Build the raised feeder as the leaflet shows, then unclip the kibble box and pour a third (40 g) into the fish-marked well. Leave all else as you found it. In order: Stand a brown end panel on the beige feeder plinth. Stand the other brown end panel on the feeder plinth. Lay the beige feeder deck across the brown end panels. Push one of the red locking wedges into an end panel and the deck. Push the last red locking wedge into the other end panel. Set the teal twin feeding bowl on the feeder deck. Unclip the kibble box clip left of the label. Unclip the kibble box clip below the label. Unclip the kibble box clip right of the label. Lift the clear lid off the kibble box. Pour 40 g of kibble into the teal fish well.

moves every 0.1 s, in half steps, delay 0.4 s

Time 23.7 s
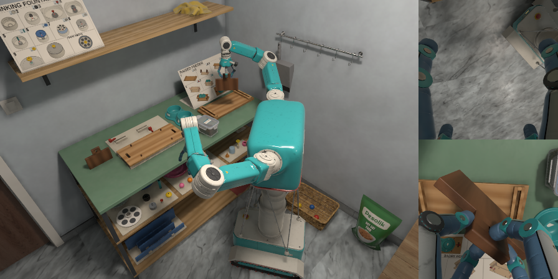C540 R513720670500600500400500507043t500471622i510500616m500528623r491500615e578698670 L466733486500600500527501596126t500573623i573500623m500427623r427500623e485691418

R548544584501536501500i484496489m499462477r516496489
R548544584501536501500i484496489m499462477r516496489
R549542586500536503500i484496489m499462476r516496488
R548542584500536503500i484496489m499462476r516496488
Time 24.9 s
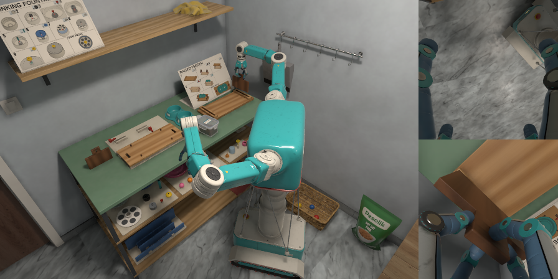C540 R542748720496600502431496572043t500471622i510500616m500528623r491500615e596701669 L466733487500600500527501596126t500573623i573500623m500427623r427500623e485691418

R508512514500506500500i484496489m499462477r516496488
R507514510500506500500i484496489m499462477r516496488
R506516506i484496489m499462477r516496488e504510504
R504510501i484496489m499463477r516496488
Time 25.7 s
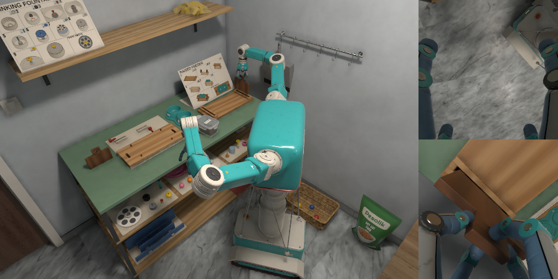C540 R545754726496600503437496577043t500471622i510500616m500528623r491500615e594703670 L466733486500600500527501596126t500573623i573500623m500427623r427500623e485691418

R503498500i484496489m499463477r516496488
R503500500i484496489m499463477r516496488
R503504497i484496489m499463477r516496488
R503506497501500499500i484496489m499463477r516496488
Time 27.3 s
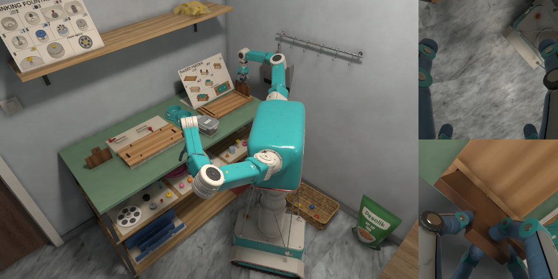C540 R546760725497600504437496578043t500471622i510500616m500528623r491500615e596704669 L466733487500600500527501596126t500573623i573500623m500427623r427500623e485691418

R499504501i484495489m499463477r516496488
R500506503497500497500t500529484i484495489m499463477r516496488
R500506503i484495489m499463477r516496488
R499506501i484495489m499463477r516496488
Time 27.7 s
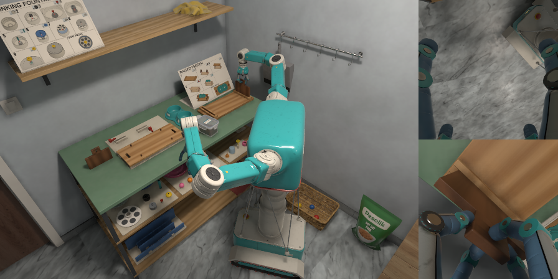C540 R546761725499600502437498578043t500471622i510500616m500528623r491500615e595705670 L466733487500600500527501596126t500573623i573500623m500427623r427500623e485691418

R500506500t500528485i484495489m499463477r516496488
R501504501i484495489m499463477r516496488
Ri484495489m499463477r516496488
Ri485495489m499463477r516495488
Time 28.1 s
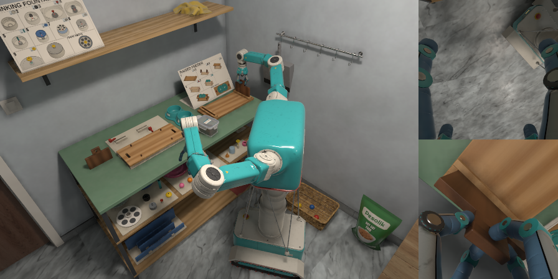C540 R545763725501600500437501578043t500472622i510500616m500528623r491500615e593707671 L466733487500600500527501596126t500573623i573500623m500427623r427500623e485691418

R500500500i485495489m499463477r516495488
Ri485495489m499463477r516495488
Rt500527486i485497490m499465479r516497489
Rt500514495i493498496m499481493r508498496
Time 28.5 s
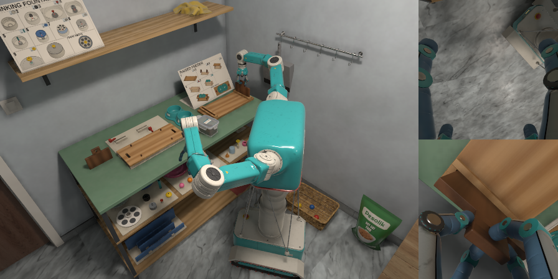C540 R545764726501600500437501578043t500471622i510500616m500528623r491500615e592708671 L466733486500600500527500596126t500573623i573500623m500427623r427500623e485691418

Rt500499500i500500501m500500501r501500500
Rt500498500i501500500m500501500r499500500
Rt500498500i502500500m500502500r498500500
Rt500497500i503500500m500503500r497500500
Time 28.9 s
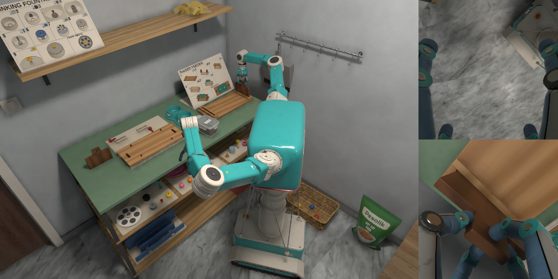C540 R545764726501600500437501578043t500471622i510500616m500528623r491500615e592708671 L466733486500600500527501596126t500573623i573500623m500427623r427500623e485691418

Rt500494500i515500503m500506500r484500504
Rt500493500i518500505r481500505
Rt500497500i517500505r482500505
Rt500501500i512500503m500501500r488500503
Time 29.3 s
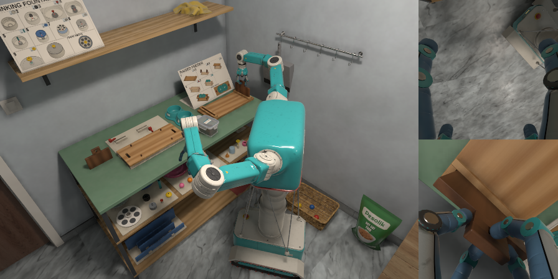C540 R545765726501600500437501578049t500468623i512500617m500530623r489500616e592708671 L466733487500600500527501596126t500573623i573500623m500427623r427500623e485691418

Ri507500502r493500502
Ri504500501r496500501
Rr497500501
Ri502500500
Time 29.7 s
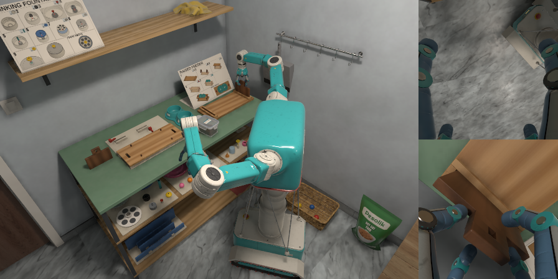C540 R545765726501600500437501578060t500462623i529500622m500536623r471500621e592708671 L466733487500600500527501596126t500573623i573500623m500427623r427500623e485691418

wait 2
R501484499
R501464499
R496448484
R488438462
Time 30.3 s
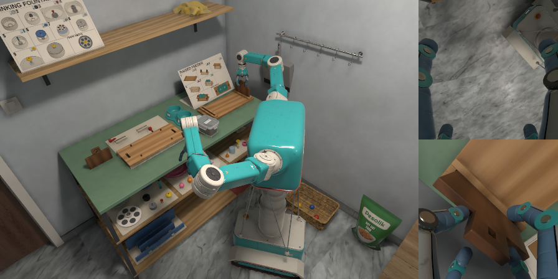C540 R545765726501600500437501578058t500464623i535500623m500536623r465500623e592708671 L466733487500600500527501596126t500573623i573500623m500427623r427500623e485691418

R479446435
R469464413
R465478403
R465480400
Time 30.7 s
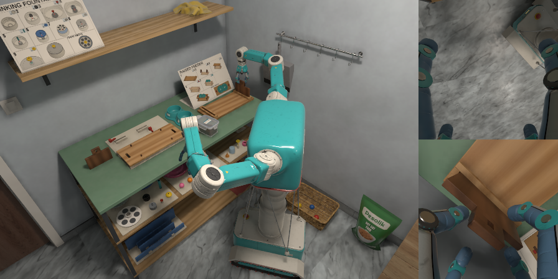C540 R544757723501600500437501578058t500464623i536500623m500536623r465500623e593706671 L466733487500600499527501596126t500573623i573500623m500427623r427500623e485691418

R465480400
R464480399
R462480400
R464480402
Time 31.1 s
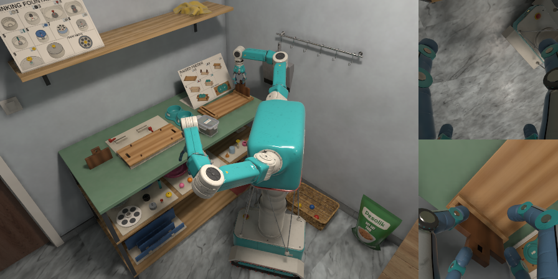C540 R537750704501600500437501578058t500464623i536500623m500536623r465500623e598700668 L466733487500600499527501596126t500573623i573500623m500427623r427500623e485691418

R469482416
R478486437
R489492463
R496494484
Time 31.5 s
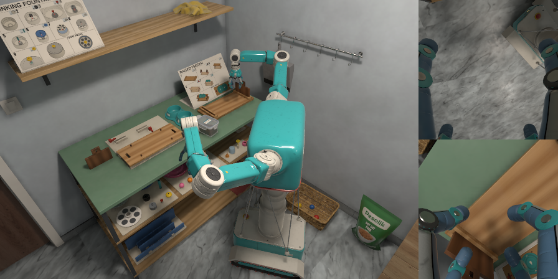C540 R529746683501600501437500578058t500464623i536500623m500536623r465500623e599698667 L466733486500600499527501596126t500573623i573500623m500427623r427500623e485691418

hold
hold
hold
B500500503
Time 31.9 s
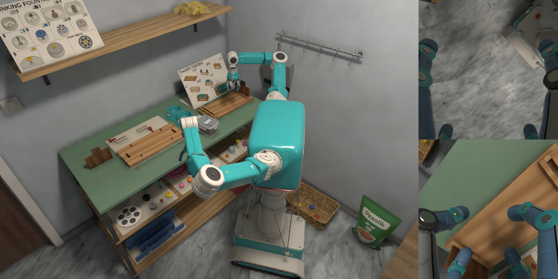C540 R525744671501600500437501578058t500464623i536500623m500536623r465500623e596700668 L466733487500600500527501596126t500573623i573500623m500427623r427500623e485691418

R501498501 B501500509
B502500519
B503501529
R500498497 B505501537
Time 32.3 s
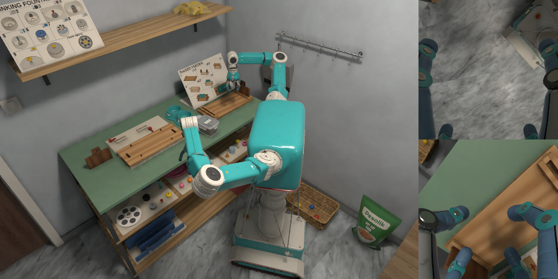C540 R524743671501600500437501578058t500464623i536500623m500536623r465500623e596700668 L466733487500600500527501596126t500573623i573500623m500427623r427500623e485691418

B506502545
R497498500500498500500 L499498499 B506503552
B507505558
R501496499 B508507561
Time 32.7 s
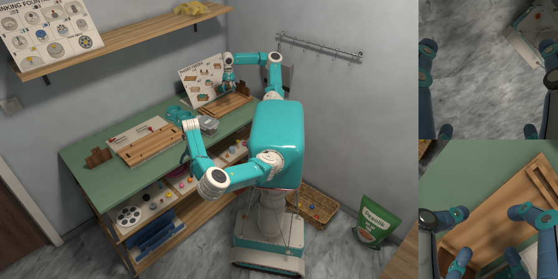C540 R515743668501600500433501574058t500464623i536500623m500536623r465500623e588700670 L468733481500600499522501598126t500573623i573500623m500427623r427500623e490691415

L499500499 B509508565
R499498499 B509510567
R500498500 B510512566
B510515565
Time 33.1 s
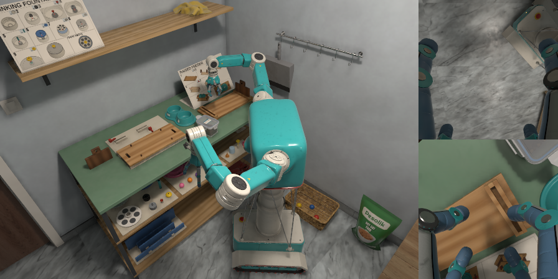C540 R488743658501600500421501561058t500464623i536500623m500536623r465500623e562700673 L475733466500600499505501600126t500573623i573500623m500427623r427500623e506691405

B510517565
B509519562
B509521560
B509524557
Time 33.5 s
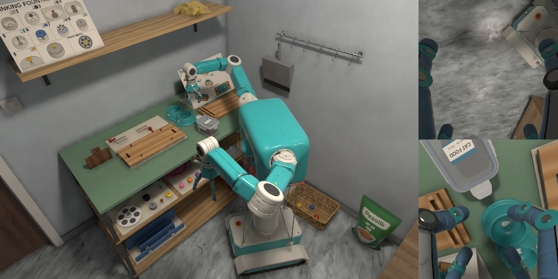C540 R454744637501600500408501540058t500464623i536500623m500536623r465500623e524700669 L487733446500600499480501598126t500573623i573500623m500427623r427500623e532691395

B508526554
B507528550
B506530544
B505533537
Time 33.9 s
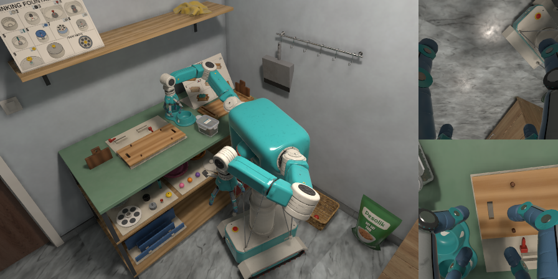C540 R425743608501600500401501517058t500464623i536500623m500536623r465500623e484701655 L503733431500600499457501590126t500573623i573500623m500427623r427500623e560691392

R503498500 B503534531
B502536524
L501496501 B501538517
R501498501 B501539510
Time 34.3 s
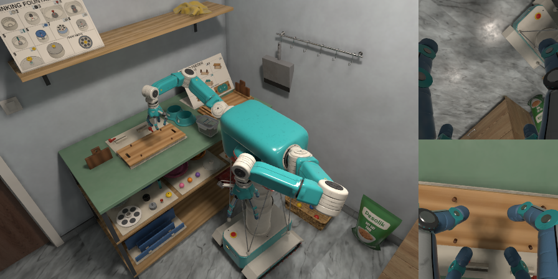C540 R407744578501600501400501496058t500464623i536500623m500536623r465500623e454700636 L519733420500600499440500580126t500573623i573500623m500427623r427500623e583691394

B500540507
L503496503 B499540504
B502540500
B511540497
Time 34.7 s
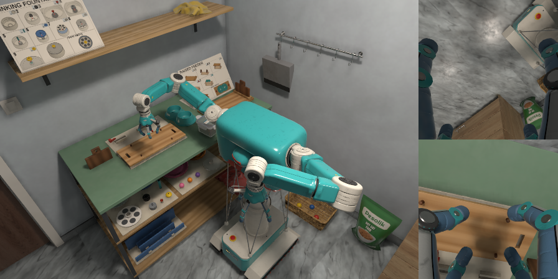C540 R399744561501600501401501486058t500464623i536500623m500536623r465500623e438700622 L527733416500600500432500573126t500573623i573500623m500427623r427500623e596691397

R499500496 B524540477
R493500498500502500500 L493502496 B536538459
L493500501 B545536445
R503498503 B554533435
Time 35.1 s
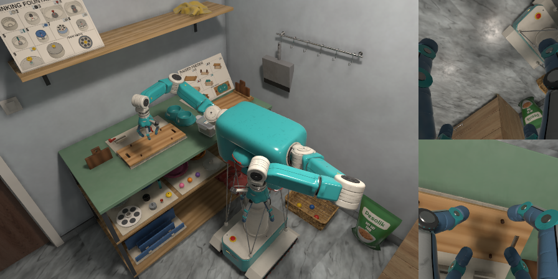C540 R398743557500600500401501483058t500464623i536500623m500536623r465500623e436700619 L530732416500600499430501571126t500573623i573500623m500427623r427500623e598691398

R501498501 B560531430
L494498497 B564529426
B566526424
B565523426
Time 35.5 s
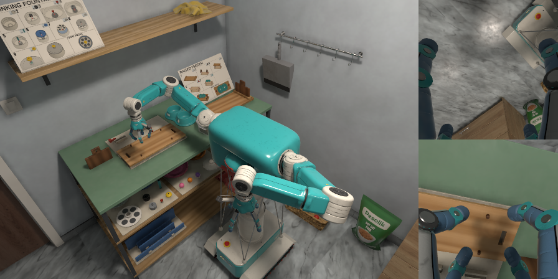C540 R388743553500600500401500489058t500464623i536500623m500536623r465500623e429700612 L513733405500600499433500575126t500573623i573500623m500427623r427500623e584691387

L499498501 B561521429
R500498503 B555519432
B547517439
B538515446
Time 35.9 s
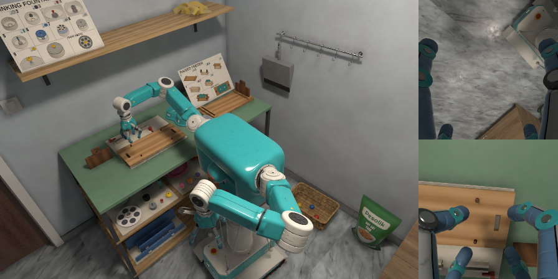C540 R374743555500600500400500502058t500464623i536500623m500536623r465500623e422699609 L478733392500600499444500583126t500573623i573500623m500427623r427500623e547691365

B527513453
R504496501 L506496503 B514512461
hold
hold
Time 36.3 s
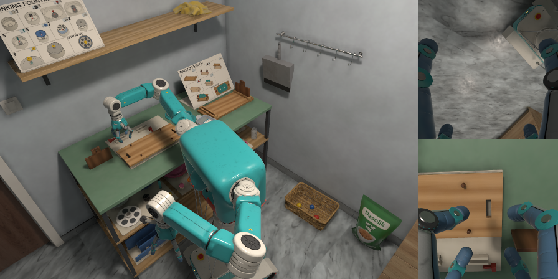C540 R362744557501600500401501513058t500464623i536500623m500536623r465500623e416699605 L447733384500600500453501588126t500573623i573500623m500427623r427500623e511691349

R499498499 L504498501
hold
R500498500
hold
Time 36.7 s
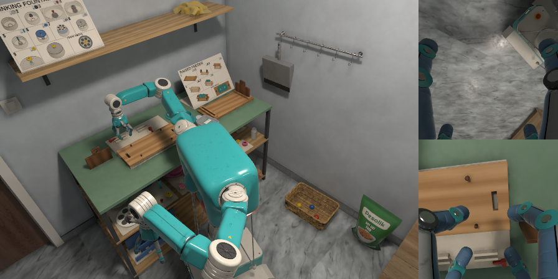C540 R363743564501600500402500520058t500464623i536500623m500536623r465500623e419699607 L435733385500600499460501592126t500573623i573500623m500427623r427500623e494691344

L503496500
hold
hold
hold
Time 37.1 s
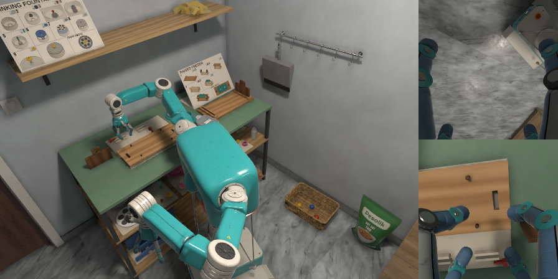C540 R363744564501600500402500520058t500464623i536500623m500536623r465500623e420700607 L435733385500600499460501592126t500573623i573500623m500427623r427500623e493691344

R489500500500516500500 B500500500
R473504498500536500500t500499500i501500500m500501500r499500500
R458510496500554500500
R452510499501566501500r498500500
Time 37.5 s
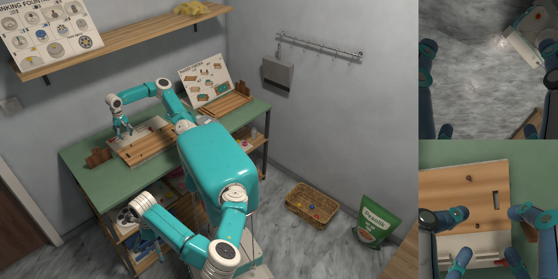C540 R363744564501600500402500520058t500464623i536500623m500536623r465500623e420700607 L435733385500600499460501592126t500573623i573500623m500427623r427500623e493691344

R449510499500572503500m500501500r499500500
R445512495499574501500t500499500i501500500m500501500r499500500
R445514495500574500500
R446512496501572501500i501500500m500501500r499500500
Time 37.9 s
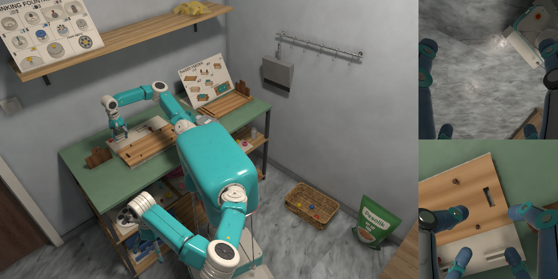C540 R356746563501600500413501549059t500464623i536500623m500536623r464500623e414704606 L435733384500600499460501592126t500573623i573500623m500427623r427500623e493691344

R446510499501572501500i501500500m500501500
R446512499500574500500t500499500i501500500m500502500r498500500
R446512496499574501500i501500500m500501500r499500500
R446512496500572503500t500498500i501500500m500501500r499500500
